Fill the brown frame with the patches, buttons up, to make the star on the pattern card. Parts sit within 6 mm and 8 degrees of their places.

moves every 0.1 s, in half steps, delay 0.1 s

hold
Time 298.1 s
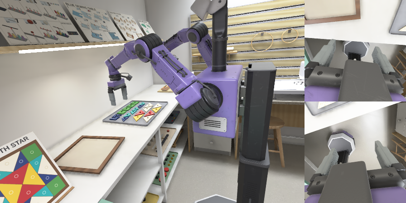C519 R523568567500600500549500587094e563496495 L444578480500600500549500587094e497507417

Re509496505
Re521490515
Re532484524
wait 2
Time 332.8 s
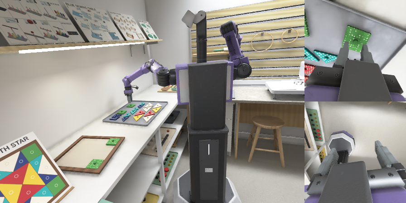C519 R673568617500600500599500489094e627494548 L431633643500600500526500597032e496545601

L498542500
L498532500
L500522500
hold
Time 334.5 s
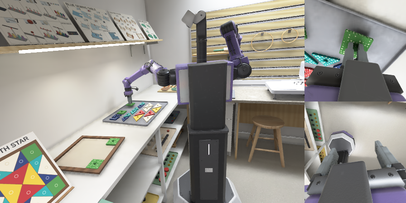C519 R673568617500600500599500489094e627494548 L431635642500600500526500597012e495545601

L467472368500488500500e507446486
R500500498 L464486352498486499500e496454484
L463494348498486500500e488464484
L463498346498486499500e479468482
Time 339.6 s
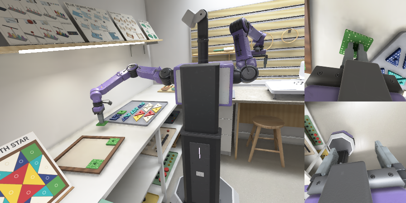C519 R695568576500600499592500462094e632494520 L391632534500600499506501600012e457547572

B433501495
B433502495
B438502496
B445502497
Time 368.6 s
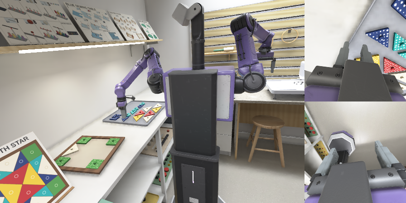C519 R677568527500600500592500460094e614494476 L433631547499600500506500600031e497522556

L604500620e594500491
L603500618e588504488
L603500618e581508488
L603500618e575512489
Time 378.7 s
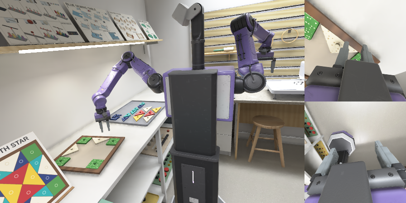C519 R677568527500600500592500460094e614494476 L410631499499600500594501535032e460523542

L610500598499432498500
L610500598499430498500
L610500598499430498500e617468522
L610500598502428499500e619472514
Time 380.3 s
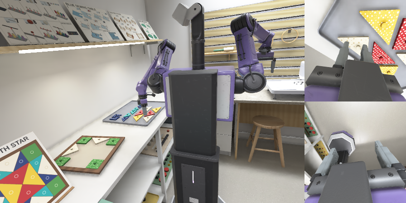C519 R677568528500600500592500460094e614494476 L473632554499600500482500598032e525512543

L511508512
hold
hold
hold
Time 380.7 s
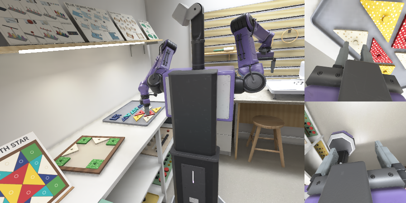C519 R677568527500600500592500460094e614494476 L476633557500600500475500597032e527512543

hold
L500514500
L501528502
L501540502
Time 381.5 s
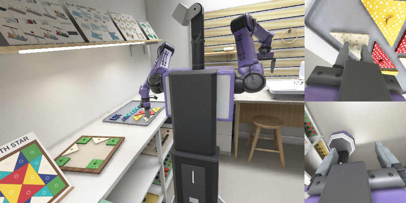C519 R677568528500600500592500460094e614494476 L476639557500600500475500597032e524516547

hold
hold
L500502500500500500468
hold
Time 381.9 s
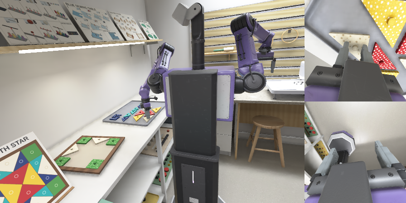C519 R677568527500600500592500460094e614493476 L476641557500600500475500597032e523516548

L500500500
hold
L500498500
L500484500
L497468499
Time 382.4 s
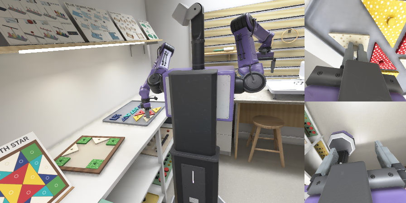C519 R677568527500600500592500460094e614493476 L476641557500600500475500597012e523517548

L488448491500504500500
L472436479500510500500
L442442455500518500500e482472481
L414456432500526500500e451478499
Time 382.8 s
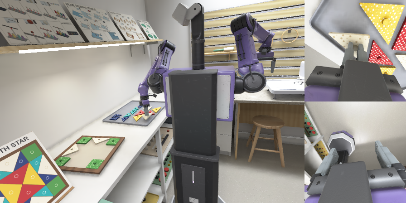C519 R677568527500600500592500460094e614493476 L474633555500600500477500597012e524513544

L393476412500532500500e419488517
L385490398498536501500e397496525
L386496391498538501500e385502525
L389500384498540501500e380508521
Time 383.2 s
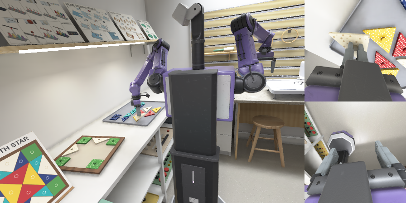C519 R677568528500600500592500460094e614494476 L459629543501600501493499600012e515510545

L393500379498540501500e376512514
L397500375498540501500e374518506
L400500371498540501500e372520498
L403500369499540503500e372524491
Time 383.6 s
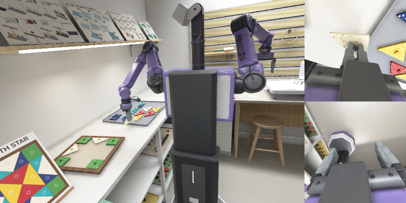C519 R677568527500600500592500460094e614494476 L443629526501600501514499599012e496511547

L408500366499542503500e373530484
L412500364499542503500
L415500362498542501500
L419500360497542502500
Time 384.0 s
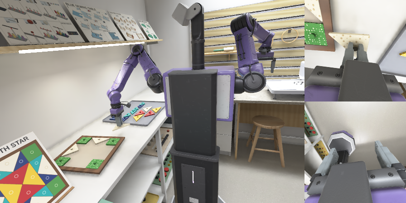C519 R677568527500600500592500460094e614493476 L429629506501600501535499594012e477515545

L420502359497542502500
L421502356498542501500e390558450
L421500356498542501500e394566446
L421500356498542501500e398580444
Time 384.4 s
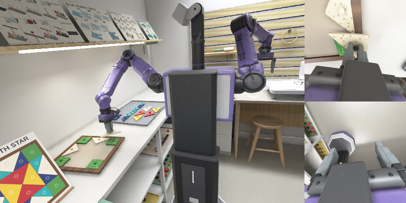C519 R677568527500600500592500460094e614493476 L417629485501600501554499584012e459521538

L422500358499542503500e404596447
L422500358499542503500e410614444
L423500360499544503500e417634442
L421500361498544501500e425652430
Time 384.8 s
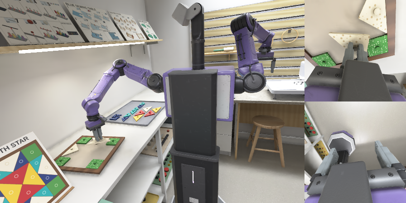C519 R677568527500600500592500460094e614493476 L406629464501600501570499571012e444534530

L417502361498544501500e435656413
L416502364499542503500e445646393
L422508374499538503500e458618381
L432514391501532502500e474588383
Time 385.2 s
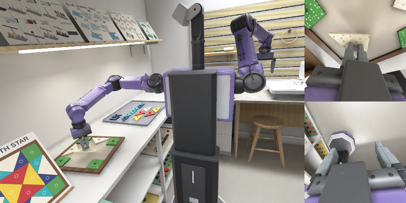C519 R677568528500600500592500460094e614494476 L393629444501600500585499553012e433557519

L449522421501524502500
L468528449
L483526475500508504500
L491520489
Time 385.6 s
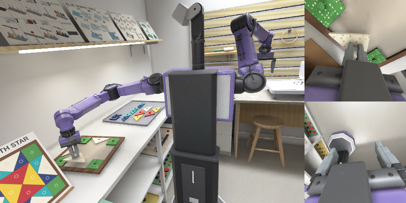C519 R677568527500600500592500460094e614494476 L386632432502600500590499543012e430568503

hold
hold
L498502501500500500500
hold
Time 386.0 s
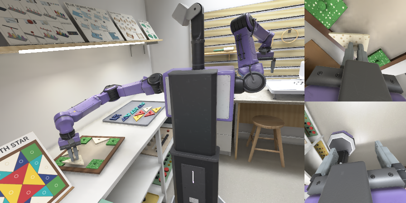C519 R677568527500600500592500460094e614494476 L385634431500600500591500541012e430569501

L500500500
hold
L500502500
L500510500
L500520500
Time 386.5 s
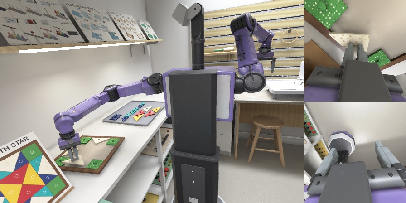C519 R677568527500600500592500460094e614494476 L385635431500600500591500541012e430570501

L502526499
L502528499
L500524496
L499520494
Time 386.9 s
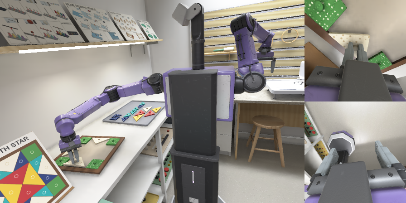C519 R677568527500600500592500460094e614494476 L385638431500600500591500541012e430570501

hold
hold
hold
hold
L499502498500500500519
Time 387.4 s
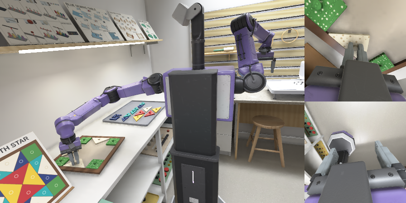C519 R677568527500600500592500460094e614494476 L385640430500600500591500541012e430571500

hold
hold
hold
L500490500
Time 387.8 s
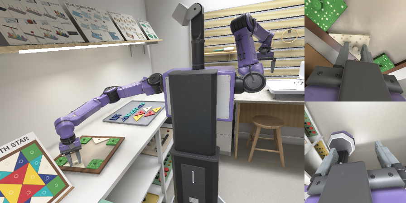C519 R677568527500600500592500460094e614494476 L385640430500600500591500541031e430572500

L500476500
L507460512
L516448532500498500500
L532450563
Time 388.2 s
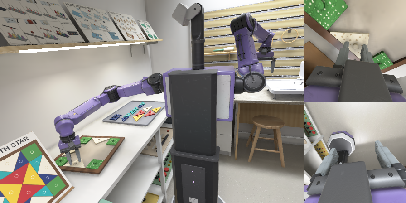C519 R677568527500600500592500460094e614494476 L385637431500600500591500541031e430571500

L547460597
L561476622500498500500
L569488638499496498500
L573496642501496497500e556392616
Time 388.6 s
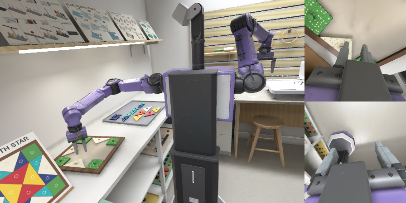C519 R677568527500600500592500460094e614494476 L392631444499600500591501543031e431562514

L574498644501496497500e567394607
L575500646e578398598
L574500644501498497500e586412593
L575500646501498497500
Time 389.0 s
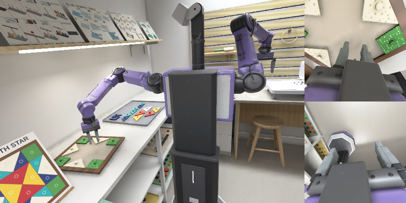C519 R677568527500600500592500460094e614493476 L401631463499600500590501544031e440546531

L574500644501496497500
L574500647
L573500645499496498500
L574500644
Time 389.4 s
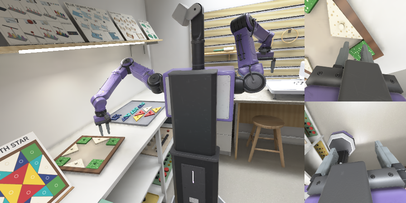C519 R677568528500600500592500460094e614494476 L413631487499600500589500546031e455534544

L574500644499496498500e625456552
L573500642e625462543
L572500643502496499500e627468535
L572500643e625470524
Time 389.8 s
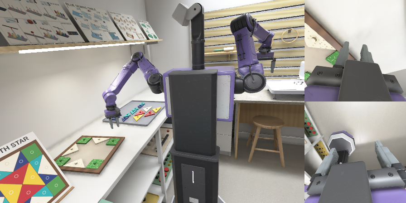C519 R677568528500600500592500460094e614494476 L424631509500600499588501548031e474527552

L572500643502496499500e622474515
L572500643e618478508
L573500642e612484502
L572500643502496499500e606490499
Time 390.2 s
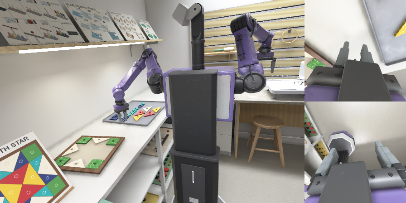C519 R677568527500600500592500460094e614494476 L435631531500600499587501550031e492523556

L572500643e599496496
L573500645502496499500e588500493
L573500645e581506492
L573500645502496499500e570510494
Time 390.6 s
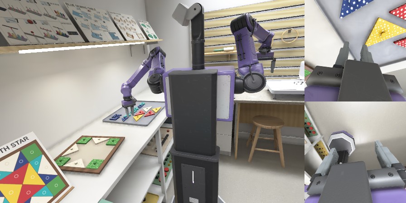C519 R677568527500600500592500460094e614494476 L445631552500600500586501551031e508522555

L573500645e561516494
L573500645502496499500e554520497
L572500643e544524500
L572500643502496499500e534526503
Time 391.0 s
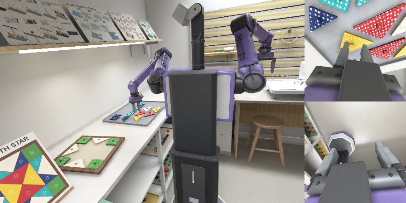C519 R677568527500600500592500460094e614494476 L455631571500600500585500552031e519524554

L572500643e527532507
L568502636500496500500e518534511
L563504625e512536514
L553506603e505534513
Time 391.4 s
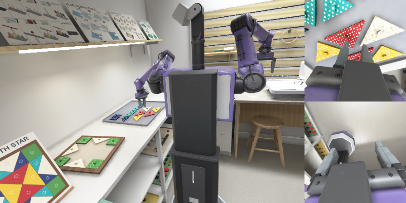C519 R677568527500600500592500460094e614494476 L467631595500600499584501554031e524529555

L541510578502498499500e501530513
L526512552
L514510529
L506508515
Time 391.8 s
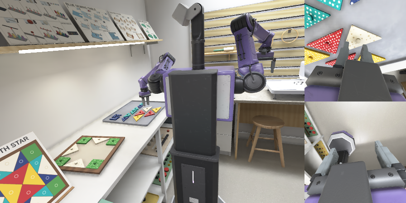C519 R677568528500600500592500460094e614494476 L473632607500600499583500555031e524534557

hold
hold
hold
hold
L500516500
